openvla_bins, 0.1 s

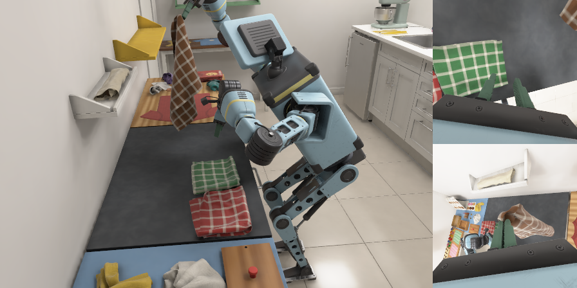R -140 -559 1531, -42 89 -19, -41 0 91, 2. L 9 -55 1458, -20 73 66, 28 -60 75, 38. Base. Camera 1600, -4 -88 -46

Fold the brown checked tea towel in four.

131 134 128 129 128 126 10 125 128 133 128 120 119 88 128 128 128
